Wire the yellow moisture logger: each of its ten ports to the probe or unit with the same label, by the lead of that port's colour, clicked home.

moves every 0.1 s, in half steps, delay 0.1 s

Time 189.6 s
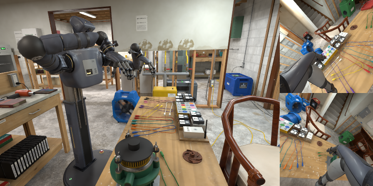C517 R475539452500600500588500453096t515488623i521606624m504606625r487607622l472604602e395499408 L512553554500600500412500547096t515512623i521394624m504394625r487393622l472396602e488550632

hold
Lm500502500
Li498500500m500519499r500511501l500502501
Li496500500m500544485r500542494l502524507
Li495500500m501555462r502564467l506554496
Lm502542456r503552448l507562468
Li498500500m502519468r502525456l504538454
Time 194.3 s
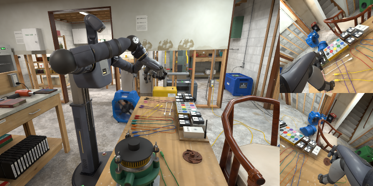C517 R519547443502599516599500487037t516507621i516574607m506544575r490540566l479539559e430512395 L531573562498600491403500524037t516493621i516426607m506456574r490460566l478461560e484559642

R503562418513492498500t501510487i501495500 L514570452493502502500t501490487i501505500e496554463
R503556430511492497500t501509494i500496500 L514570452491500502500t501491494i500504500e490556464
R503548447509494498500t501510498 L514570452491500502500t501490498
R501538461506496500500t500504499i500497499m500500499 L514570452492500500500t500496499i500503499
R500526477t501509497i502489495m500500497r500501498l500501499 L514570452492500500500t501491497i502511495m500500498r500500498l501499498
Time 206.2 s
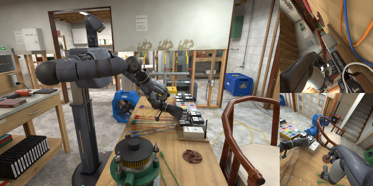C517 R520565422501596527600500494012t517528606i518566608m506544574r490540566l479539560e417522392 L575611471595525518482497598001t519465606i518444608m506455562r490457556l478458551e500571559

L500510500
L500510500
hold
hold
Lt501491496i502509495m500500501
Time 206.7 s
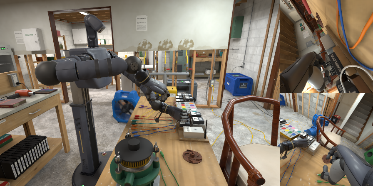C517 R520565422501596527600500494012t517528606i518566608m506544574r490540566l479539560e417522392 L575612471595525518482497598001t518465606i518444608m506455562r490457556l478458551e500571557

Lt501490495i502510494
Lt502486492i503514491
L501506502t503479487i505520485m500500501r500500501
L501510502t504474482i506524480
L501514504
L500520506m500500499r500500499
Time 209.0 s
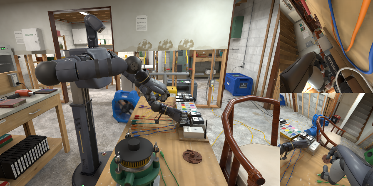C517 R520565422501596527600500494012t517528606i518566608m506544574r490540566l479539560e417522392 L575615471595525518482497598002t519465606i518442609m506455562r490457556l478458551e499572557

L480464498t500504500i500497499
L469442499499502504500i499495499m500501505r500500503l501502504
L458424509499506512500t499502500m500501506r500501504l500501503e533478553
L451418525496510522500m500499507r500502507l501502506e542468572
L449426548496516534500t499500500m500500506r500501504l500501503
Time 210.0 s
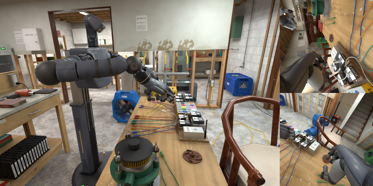C517 R520565422501596527600500494012t517528606i518566608m506544574r490540566l479539560e417522392 L553590491573568495508498600008t518469606i518437608m506456573r490459564l478461558e513557593

L484498585508522552500m500500501r500501501e499450577
L490500587508522552500l501500501e492466562
L493516588512524551500r500500501e492480543
L500534587515524550500r500500501
L504558588517524551500
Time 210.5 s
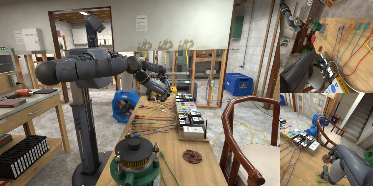C517 R520565422501596527600500494012t517528606i518566608m506544574r490540566l479539560e417522392 L547595517528596492534498594008t518469606i518437608m507456574r490460566l479461559e511545614

L506576589519524551500
L507584585522524548500
L509588584525524545500
L511582572524520538500
L507570554521516529500
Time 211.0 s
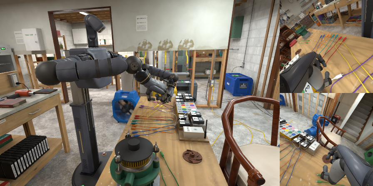C517 R520565422501596527600500494012t517528606i518566608m506544574r490540566l479539560e417522392 L547615539488599507553501585008t518469606i518437608m507456574r490460566l479461559e512551607

L505546533514510517500
L502526515507504506500
L500510506
hold
hold
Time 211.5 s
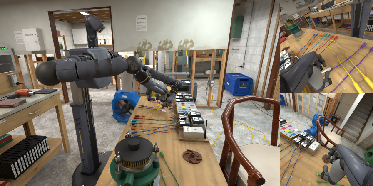C517 R520565422501596527600500494012t517528606i518566608m506544574r490540566l479539560e417522392 L547623545478596515558501581008t518469606i518437608m507456574r490460566l479461559e513555596

L500502500502500501500
hold
L500500500
Lt500502500i500497500
L499504498
L498512493500498500500
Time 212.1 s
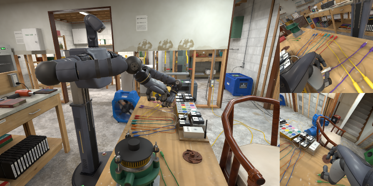C517 R520565422501596527600500494012t517528606i518566608m506544574r490540566l479539560e417522392 L547624545477596516558500581008t518470606i518436608m506456574r490460566l479461559e513555595

L498518487
L497518480501496498500
L497520482
L495522488
L497524495
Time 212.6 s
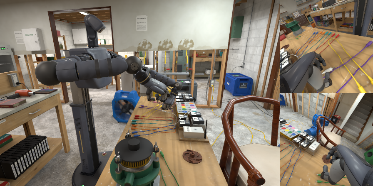C517 R520565422501596527600500494012t517528606i518566608m506544574r490540566l479539560e417522392 L547628542478596516557499582011t518471606i518434608m506456574r490460566l479461559e513557592

L500524500
L500520500
L500514500
L500508500
L500504500
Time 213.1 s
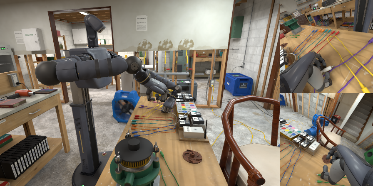C517 R520565422501596527600500494012t517528606i518566608m506544574r490540566l479539560e417522392 L546634541478596516556500583011t518471606i518434608m506456574r490460566l479461559e512560588

hold
hold
Lt500496501i500505501
hold
hold
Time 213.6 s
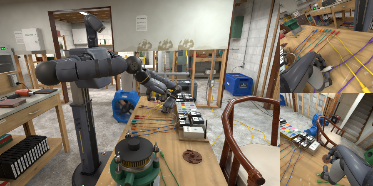C517 R520565422501596527600500494012t517528606i518566608m506544574r490540566l479539560e417522392 L546634541478596516556500583007t518469606i518437608m506456574r490460566l479461559e512560588

Lt500497500i501505500
Li501505500
Li500505500
Lt499498500i499500500
L499504502500500500500t500497498i501505497m500500499r500500499
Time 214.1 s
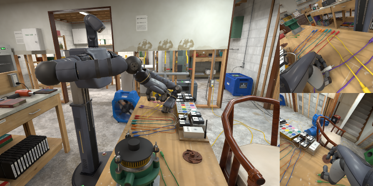C517 R520565422501596527600500494012t517528606i518566608m506544574r490540566l479539560e417522392 L546634541478596516556500583003t518467606i518442608m507456574r490460566l479461559e512560588

Lt501490495i502510494m500500497r500500497l500500497
Lt501486492i503515491
R500500500 Lt501486493m500500497r500500497
Lt501486493i503513493m500500497r500500497l501499498
Li502513493m500500497l501499498
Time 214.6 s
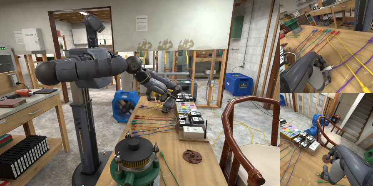C517 R520565422501596527600500494012t517528606i518566608m506544574r490540566l479539560e417522392 L547634541478596516556500583000t518465605i519444606m507456571r490460563l479461557e512560588

Lt501486493m500500497r500500497l501499498
L498502499m500500497r500500497l500500498
hold
Lt501485492i502514492m500500497r500499497l500500498
L498500499
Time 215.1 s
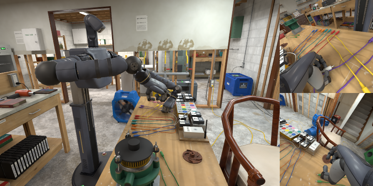C517 R520565422501596527600500494012t517528606i518566608m506544574r490540566l479539560e417522392 L547634541478596516556500583000t518465606i519444607m507456566r490460559l479460553e512560588

L500494500
L502482499498498499500i502513493m500499498r500499499l500499499e503486518
L509458498495496494500t502490495i501510495l500499499
L518436497492490485500t502493497i501507497m500499498r499499499l500499499
L530420490486482475500r499499499
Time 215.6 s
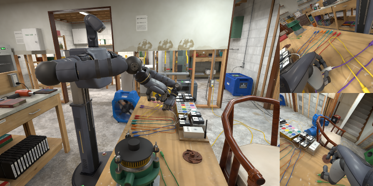C517 R520565422501596527600500494012t517528606i518566608m506544574r490540566l479539560e417522392 L548628540481597513554500584001t517465606i520444608m507455563r490458557l478459552e513557592

L542412485480476467500t501491496i500509496
L549412483478472460500r500499499e489466580
L551414481479470457500i501509495e488464571
L552414480482470455500e488468557
L552418478484470454500e489472545
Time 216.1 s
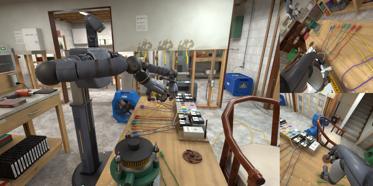C517 R520565422501596527600500494012t517528606i518566608m506544574r490540566l479539560e417522392 L562604535516599495531499595001t517465606i519444608m507455562r490457556l478458551e511548613

L550428477487470452500
L550446477491470452500
L551468475493472452500
L551486475495472453500
L548498477499474454500t502489494i502511494
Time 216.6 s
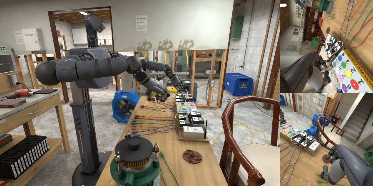C517 R520565422501596527600500494012t517528606i518566608m506544574r490540566l479539560e417522392 L578588529559581497504501600001t517465606i519444608m507455562r490457556l478458551e509543620

L546506476500474456500t503487493i503512492
L551508475503472455500t503485492i503514491
L555510474506470452500t503484491i503515490
L555520474508470450500i503514491
L553530476511472455500
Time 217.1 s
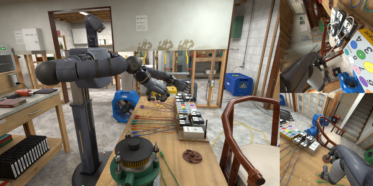C517 R520565422501596527600500494012t517528606i518566608m506544574r490540566l479539560e417522392 L595588522587544520476503597000t517465606i519445608m507455562r490457556l478458551e508561605

L541542481510476465500
L526550489509482476500
L513542498506490487500
L504526501502496494500
Lt502488494i502512493
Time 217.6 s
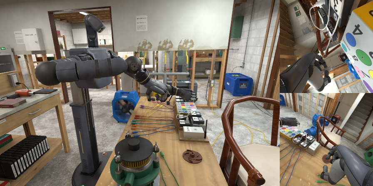C517 R520565422501596527600500494012t517528606i518566608m506544574r490540566l479539560e417522392 L602596519591526534465503593000t517465606i519445608m507455562r490457556l478458551e504572591

L499506502t501492496i501507496
hold
hold
hold
L500504500
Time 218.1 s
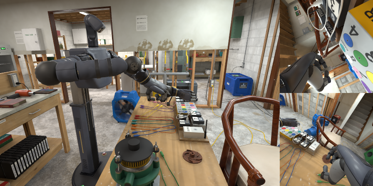C517 R520565422501596527600500494012t517528606i518566608m506544574r490540566l479539560e417522392 L602597519591525534464503593001t517465606i519444608m507455562r490457556l478458551e504573590

L500512500498500499500
L498528499496500499500
L498540499494498498500
L500546500492496498500
L500544500492498498500
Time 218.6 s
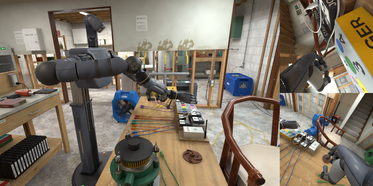C517 R520565422501596527600500494012t517528606i518566608m506544574r490540566l479539560e417522392 L602604519591525534463507593001t517465606i519444608m507455562r490457556l478458551e502575588

L498532499494500498500
L500516500
L500510500
L500510500
L500510500
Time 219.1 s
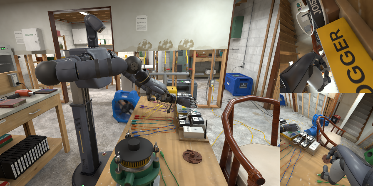C517 R520565422501596527600500494012t517528606i518566608m506544574r490540566l479539560e417522392 L602611519591526533463510592001t517465606i519444608m507455562r490457556l478458551e499579585

L500510500
hold
Li502509495
L499504502t503490495i502510494
Lt503488495i502511494
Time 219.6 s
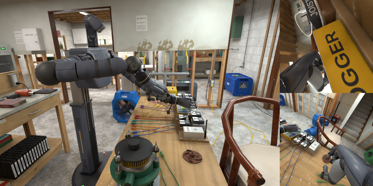C517 R520565422501596527600500494012t517528606i518566608m506544574r490540566l479539560e417522392 L602612519591526533463510592001t516465606i519444608m507455562r490457556l478458551e499579584

Lt504484492i503515491m500500501
L499508502t505477486i505521485r500500501
L499512504t505473481i506524480
L498518506
L500524506t506474481i506525480
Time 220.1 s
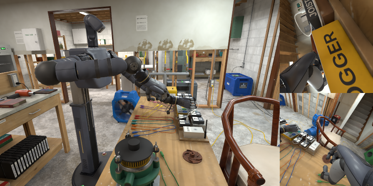C517 R520565422501596527600500494012t517528606i518566608m506544574r490540566l479539560e417522392 L602613519591525533463511592000t515464606i519444608m507455563r490457556l478458551e498579584

L500528506500498500500r500500499
L498530508
L498532508
L500532508
L500532508
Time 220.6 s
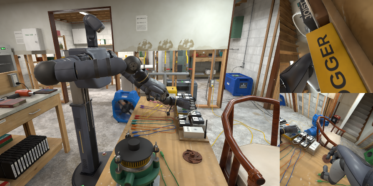C517 R519565422502596527600500494012t517528606i518566608m506544574r490540566l479539560e417522392 L601616520591525534463512592000t514463605i519444608m507455563r490457556l478458551e498580582

L500522506
L499510504
L500500500
L500500500
hold
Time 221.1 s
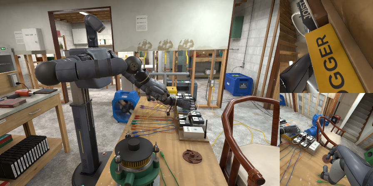C517 R520565422501596527600500494012t517528606i518566608m506544574r490540566l479539560e417522392 L602615520590526534462511592000t515463606i519444608m507455563r490457556l478458551e498580583

hold
hold
L499500502t503486492i503514491
Lt499500500i500501500
L496494501t500501500i500499500
L490484499500500500500t500502500i500498500e504496516
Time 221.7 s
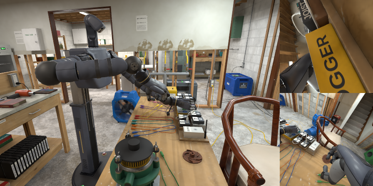C517 R520565422501596527600500494012t517528606i518566608m506544574r490540566l479539560e417522392 L601615520591526534462511592001t515465606i518443609m507455563r490457556l478458551e498580583

L481460494t501503500i500497499
L468438495497502503500t501505500i500494499m500501503r500501502l500501501
L448422506496506513500t501503500i499495499m500501507r500503503l501503503
L430414517493512523500t501502500m500502507r500502506l501502505e513468593
L415424534492518533500t502500500m500501507r500501504l500501503e514450610
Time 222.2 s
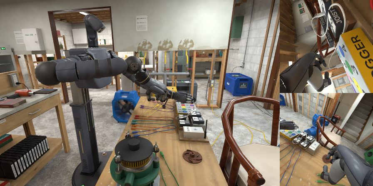C517 R520565422501596527600500494012t517528606i518566608m506544574r490540566l479539560e417522392 L592600520590533530465511593008t516469606i518437608m507456568r490459558l478460553e499579593

L403442547492522543500l500500502e509436619
L397466554492526550500i500501500m500499503r500500502l500500502e500428616
L398482558493526552500
L400492559495526553500r500500502
L402494557497526553500r500500502l501500502
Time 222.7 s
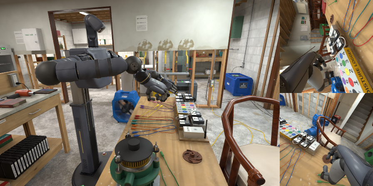C517 R520565422501596527600500494012t517528606i518566608m506544574r490540566l479539560e417522392 L564590532572569508484506598008t518469606i518437608m507456573r490460563l478461557e499562624

L404496560501526554500r500500502
L406502560503528553500r500500502
L408516561503528553500m500500501r500500502l500500501
L409534561505526554500l500500501
L411558562510526553500
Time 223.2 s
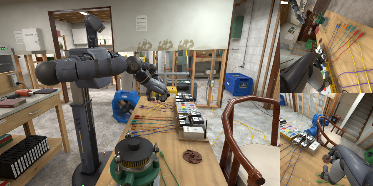C517 R520565422501596527600500494012t517528606i518566608m506544574r490540566l479539560e417522392 L535593548532595495508502600007t518469606i518437608m507456574r490460566l479461559e491545644

L411580562512528551500
L412590560514528552500
L416590559515526548500
L429582550514522539500
L447568539512518531500
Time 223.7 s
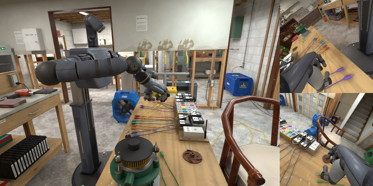C517 R520565422501596527600500494012t517528606i518566608m506544574r490540566l479539560e417522392 L509615564486599505533500594007t518469606i518437608m507456574r490460566l479461560e485547647

L468546524508510517500
L487524509504504507500
L497508503
hold
L500500500
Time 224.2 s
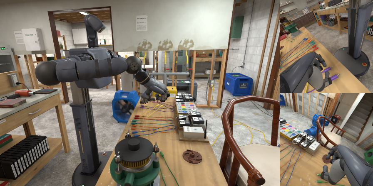C517 R520565422501596527600500494012t517528606i518566608m506544574r490540566l479539560e417522392 L502624569475596511540500592007t518469606i518437608m507456574r490460566l479461560e485552645

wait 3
L501506496t500503500i500497500
L500514492
L499518483500498500500
L498520477e513510485
L499522481500498500500
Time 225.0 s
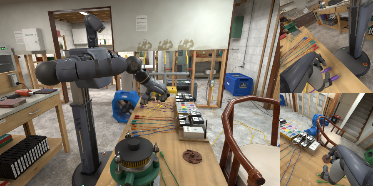C517 R520565422501596527600500494012t517528606i518566608m506544574r490540566l479539560e417522392 L502626567475596511539500592011t518472606i518434608m507456574r490460566l479461560e486553644

L499522487
L499520496
L499518498
L496514491
L494512486
